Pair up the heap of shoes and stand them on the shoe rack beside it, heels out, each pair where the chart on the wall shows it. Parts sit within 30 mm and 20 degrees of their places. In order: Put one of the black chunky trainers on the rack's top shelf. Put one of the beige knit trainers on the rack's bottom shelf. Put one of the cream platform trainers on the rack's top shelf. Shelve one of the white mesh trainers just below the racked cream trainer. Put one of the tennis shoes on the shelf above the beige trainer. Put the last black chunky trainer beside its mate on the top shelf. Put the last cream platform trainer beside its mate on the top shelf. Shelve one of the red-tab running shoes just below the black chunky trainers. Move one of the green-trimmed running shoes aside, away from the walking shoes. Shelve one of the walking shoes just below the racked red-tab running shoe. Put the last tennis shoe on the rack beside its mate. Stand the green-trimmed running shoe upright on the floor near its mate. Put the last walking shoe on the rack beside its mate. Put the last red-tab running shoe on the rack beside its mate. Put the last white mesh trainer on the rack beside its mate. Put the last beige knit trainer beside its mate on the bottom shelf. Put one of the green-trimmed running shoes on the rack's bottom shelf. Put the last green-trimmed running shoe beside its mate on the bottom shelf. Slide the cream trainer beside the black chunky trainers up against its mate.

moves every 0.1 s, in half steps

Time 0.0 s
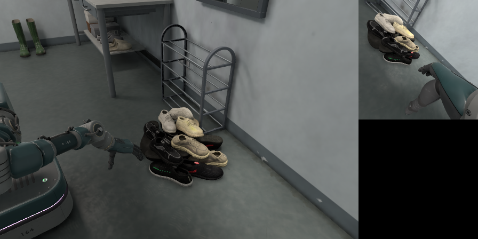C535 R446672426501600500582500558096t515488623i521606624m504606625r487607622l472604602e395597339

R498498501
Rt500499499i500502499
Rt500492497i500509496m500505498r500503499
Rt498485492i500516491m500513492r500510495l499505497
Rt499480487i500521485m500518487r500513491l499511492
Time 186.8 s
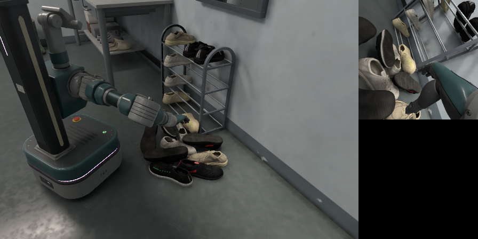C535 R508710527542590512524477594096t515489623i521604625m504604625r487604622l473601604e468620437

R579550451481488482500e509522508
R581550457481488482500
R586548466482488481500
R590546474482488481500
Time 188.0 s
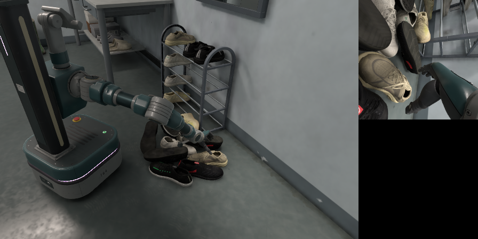C535 R548731518563578497503501600096t515489623i521604625m504604625r487604622l473601604e480631456

hold
hold
R506524498506500501500
R512550496508500501500e513530541
R510556497510500502500
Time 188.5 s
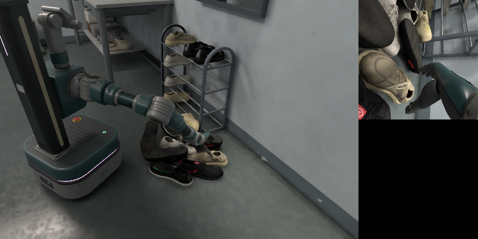C535 R549734517563578499503499600096t515489623i521604625m504604625r487604622l473601604e482634460

R510542497507500502500
R513528500
R512524498503500500500
R512522498
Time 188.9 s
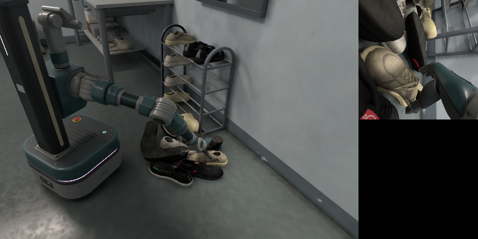C535 R552743517562578502503495600096t515489623i521604625m504604625r487604622l473601604e483640467

R510520500e501524520
R511518501e499526518
R512518498
R513518500
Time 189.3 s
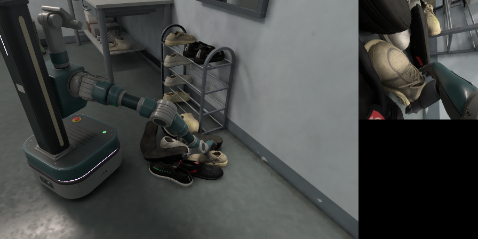C535 R554748517562578503503494600096t515489623i521604625m504604625r487604622l473601604e484644471

R513516500
R507510499
hold
hold
Rt502509501i500498500m500493500r500494500l499494503
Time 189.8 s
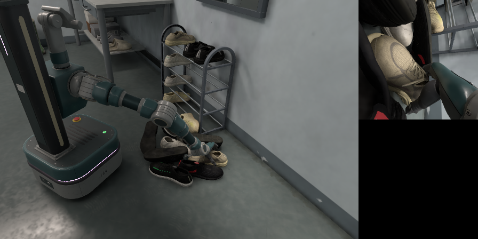C535 R557751517562578503503494600096t515489623i521604625m504604625r487604622l473601604e484647474

Rt504524502i500492502m500481501r500484502l496493504
Rt505531502i501481504r499481502l495487505
Rt504526500i501481503m500485501r500481500l497490504
Rt503523497i500482501m500486500r500482499l500491502
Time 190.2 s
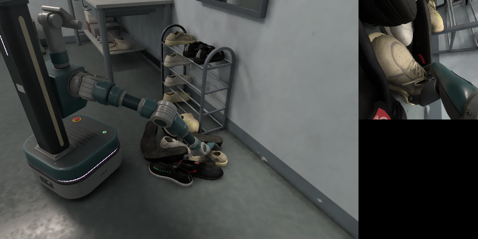C535 R557751516562578502503495600059t518513626i522589628m504587626r487584624l468588610e484647474

Rt504531493i499484500m500485499r501482497l501494501
Rt505537492i499481499r501482497
Rt505540492i499481499r501482496l501495500
Rt504540491r502482496l501495500
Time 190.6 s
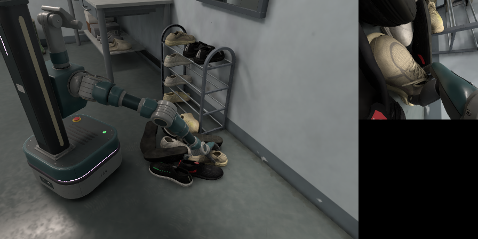C535 R557750517562578503502495600056t519512626i521584628m503582627r486579623l470581611e484647474

Rm500490499l501495500
Rr502484497l501495499
hold
R497496500
R495476497
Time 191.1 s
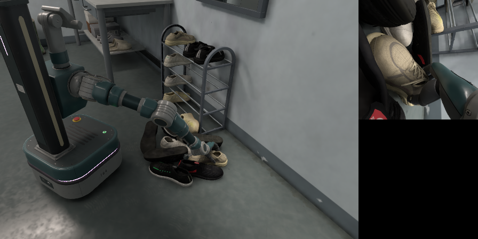C535 R557750517562578502502495600056t520511626i521583628m503582627r486578623l471573610e484647474

R491452495
R482434491
R474430487
R465432482
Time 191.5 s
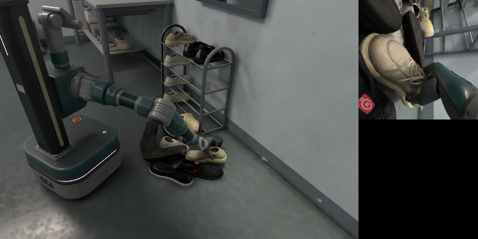C535 R552738514563578502502495600055t526511626i521583628m503580627r487575622l471573610e482637463

R456434477
R449436472
R443434471500500500500
R438434468
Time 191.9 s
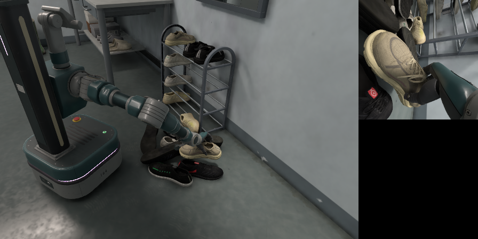C535 R542725508563578502503495600054t530513626i520584628m503580627r487573622l471573610e475628446

R436436469e447468422
R458460480e465486454
R481484495e486498483
hold
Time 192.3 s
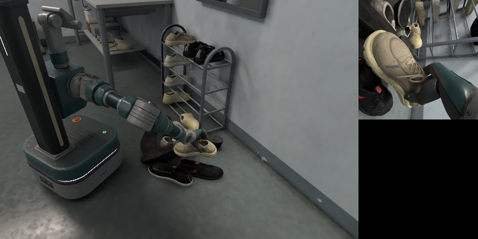C535 R535718504563578503502495600054t530513626i520584628m503580627r487573622l471573610e467624436

hold
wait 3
R498498504
hold
hold
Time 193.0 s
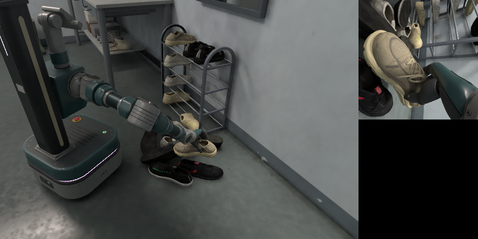C535 R535718505562578503502495600054t530513626i520584628m503580627r487573622l471573610e467624436

hold
R477490488501506502500
R458482477500510503500
R440474471500514503500
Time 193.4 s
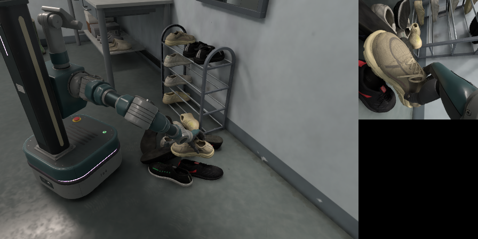C535 R529716501562579500507495600054t530513626i520584628m503580627r487573622l471573610e465620434

R426472472500520503500
R415472481500524503500
R411474498499526506500e497446513
R413478519499528506500
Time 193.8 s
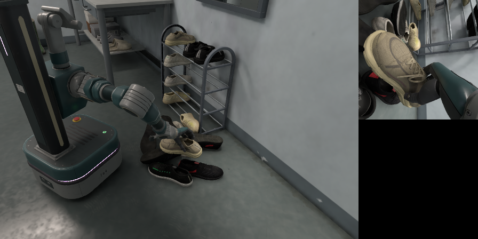C535 R512711499559580489524495597054t530513626i520584628m503580627r487573622l471573610e462608434

R421484539499532506500
R441488558497534505500
R469490574497534505500
R499492578497530505500
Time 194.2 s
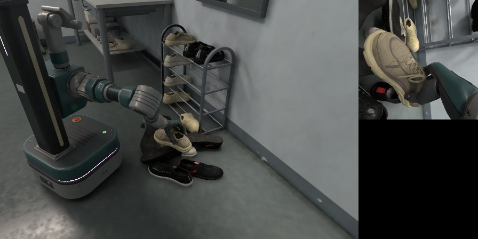C535 R501709511552582474547498589054t530513626i520584628m503580627r487573622l471573610e469611440

R524492574499526506500
R528492554500518503500
R516494526
R505494506500502500500
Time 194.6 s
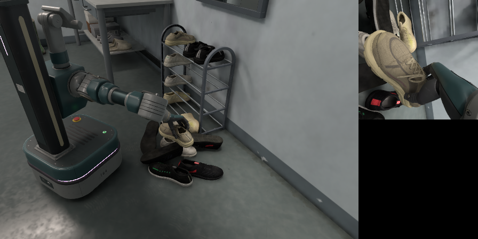C535 R506708520547582468556500583054t530513626i520584628m503580627r487573622l471573610e475622446

R500496500
hold
B500501500
B502505498
B504512494
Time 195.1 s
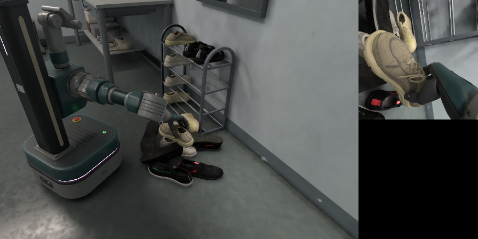C535 R505708520547582468556500583054t530513626i520584628m503580627r487573622l471573610e474622446

B506520491
B507527488
B509533485
B511538481
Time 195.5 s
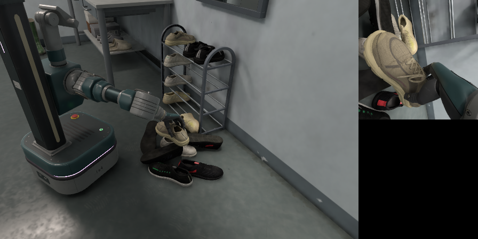C535 R498708523546582467559500581054t530513626i520584628m503580627r487573622l471573610e465621450

B513544479
B515549476
B517554474
B518558472
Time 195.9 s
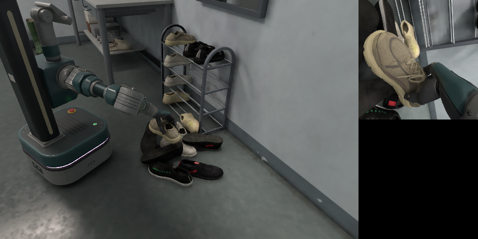C535 R486708529543582464564500577054t530513626i520584628m503580627r487573622l471573610e447621459

B519562471
B520565469
B521567467
B521569466
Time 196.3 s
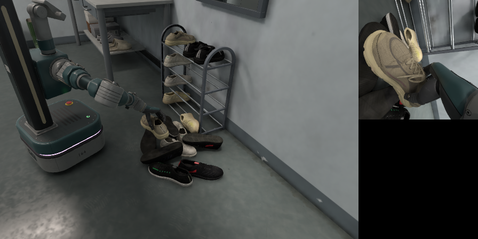C535 R469708539540582460571500571054t530513626i520584628m503580627r487573622l471573610e425621472

B522571466
B522572466
B523572465
B522571465
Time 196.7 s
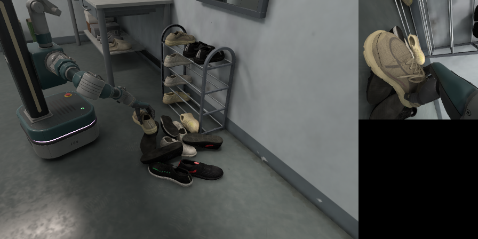C535 R452708551536582456578500563054t530513626i520584628m503580627r487573622l471573610e401621490

B522570466
B521568468
B520566468
B519563470
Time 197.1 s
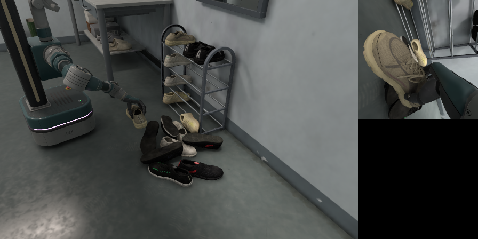C535 R437708565531582453583500555054t530513626i520584628m503580627r487573622l471573610e380622509

B518559471
B517555474
B516550475
B514546478
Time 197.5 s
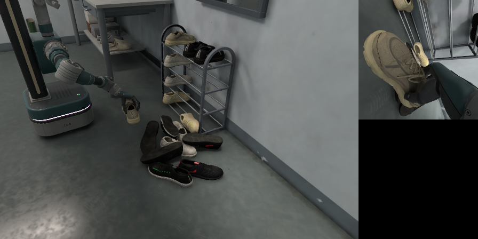C535 R425708577527582450587500549054t530513626i520584628m503580627r487573622l471573610e364622526

B512540481
B509534484
B508528486
B506522489
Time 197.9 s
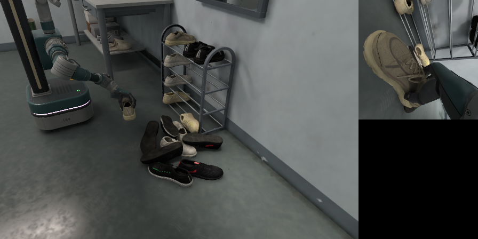C535 R418708585525582449590500544054t530513626i520584628m503580627r487573622l471573610e355622537

B504515493
B502508496
hold
hold
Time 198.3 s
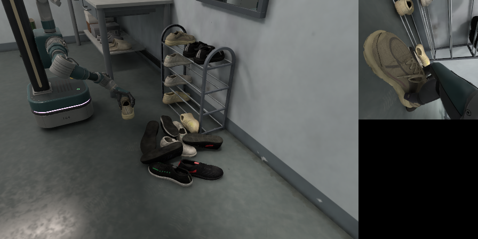C535 R416708587524582449590500543054t530513626i520584628m503580627r487573622l471573610e352622540

R500496500502500499500
hold
hold
R498498501
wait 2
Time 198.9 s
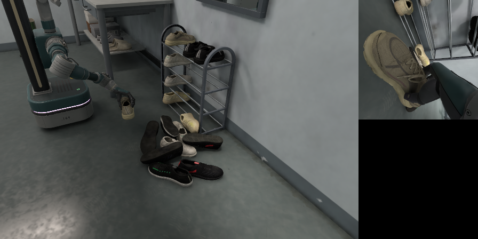C535 R417708587525583449590499543054t530513626i520584628m503580627r487573622l471573610e352621540

R509486511501516502500
R520482522501530504500
R533506540502536506500
R540542553502536506500
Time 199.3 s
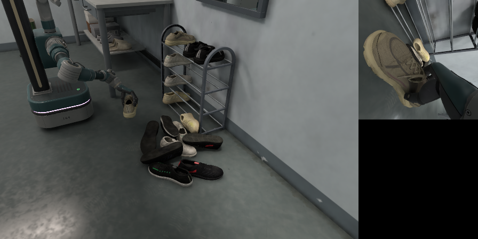C535 R421709593511584447597502524054t530513626i520584628m503580627r487573622l471573610e358629543

R543568560501534504500
R542578558498532504500
R536586551501532504500
R528592541501532504500
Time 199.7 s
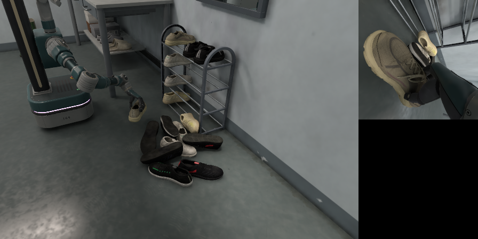C535 R429726604494584446600506499054t530513626i520584628m503580627r487573622l471573610e372651559

R517588527500526503500
R509580514500518500500e513548548
R503566503502510499500
R500556500
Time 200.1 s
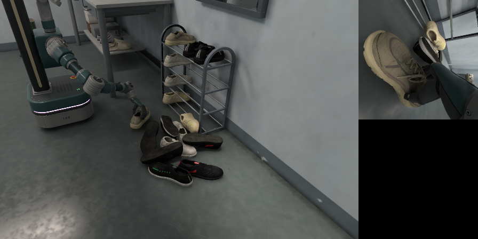C535 R431743606487584447599508487054t530513626i520584628m503580627r487573622l471573610e376662570

R498546501
R498536501
R500518500
R500504500
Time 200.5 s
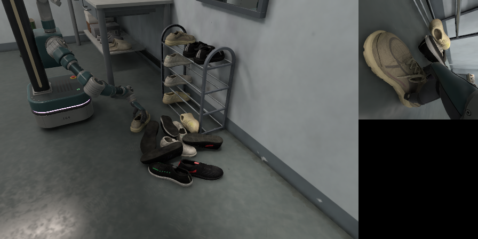C535 R431750606487584447599508487054t530513626i520584628m503580627r487573622l471573610e375666572

hold
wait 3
R500496497
hold
hold
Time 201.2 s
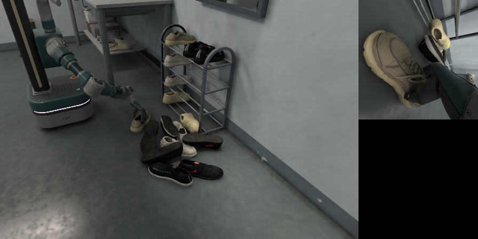C535 R431749606487584447599508488054t530513626i520584628m503580627r487573622l471573610e375666572

hold
Rt489486499i500507500m500516500r500516500l503506500
Rt488476498i499508500m500519501r500518501l503513498
Rt488475497i499513498m500519500r502519500l503513498
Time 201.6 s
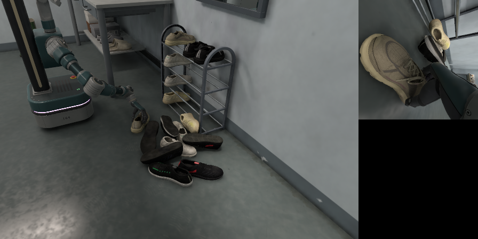C535 R431749606487584447599507488082t520496625i520591628m503596628r487588623l474583609e375666572

Rt493479494i500514497m500513498r501519498l501510498
Rt495492497i501508498m501504498r500512498
Rt497500500i501505499m501499499r499504499l499504500
Rt498505502i501505499l499503500
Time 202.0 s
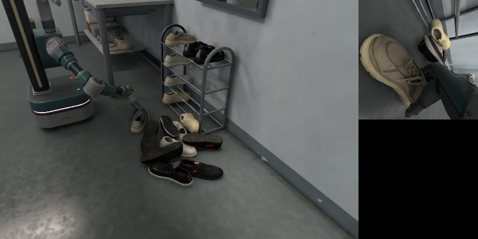C535 R431749606487584448599507488096t514484622i520600626m504602626r487602621l474591608e375666572

Rt499505502l499504499
Rm500499499l499506498
Ri501502499
Rt500501500l499504499
